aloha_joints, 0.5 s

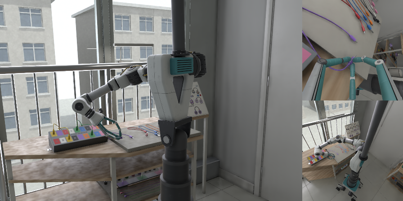R joints 86 0 -118 53 -80 110 58, 460 -68 55, -42 -59 -69, -90 22 36, 8, tips 0 -12 199, 6 3 198, -11 6 199. Torso joints 344. Base. Camera -628 870 533, 65 -74 -18, -75 -66 -1
[1.493, -0.006, -2.063, 0.932, -1.392, 1.919, 1.020, 0.05, 0.000, -0.012, 0.199, 0.006, 0.003, 0.198, -0.011, 0.006, 0.199, 0.344, 0.000, 0.000, 0.000]

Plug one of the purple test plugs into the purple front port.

[1.518, -0.082, -2.111, 1.034, -1.516, 1.868, 0.871, 0.00, 0.000, -0.007, 0.198, 0.005, 0.002, 0.198, -0.006, 0.001, 0.197, 0.344, 0.000, 0.000, 0.000]
